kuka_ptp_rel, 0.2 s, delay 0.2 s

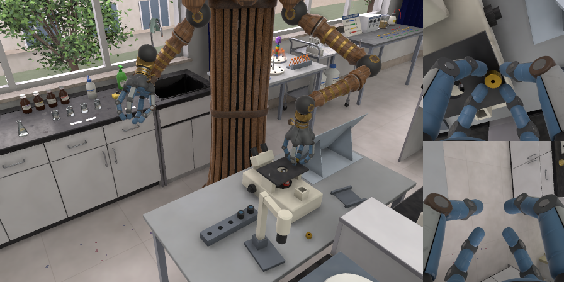R joints -87 -41 104 133 29 -91 109, 622 -519 469, 67 -21 -71, -20 -98 10, 50, tips 0 -35 179, 35 0 179, 0 35 179, -35 0 179. L joints 56 65 -113 112 59 -80 30, 548 199 184, 0 -1 -100, -83 56 0, 34, tips 0 27 178, 27 0 179, 0 -26 179, -28 0 179. Torso joints 582. Base. Camera 1813 -237 1073, -85 2 -52, 4 100 -2

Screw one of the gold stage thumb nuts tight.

R: GRIP(50.0)
L: PTP_REL {A1 1.70, A2 -4.69, A3 2.80, A4 -0.11, A5 -2.93, A6 -4.36, A7 19.44}
L: GRIP(34.4)
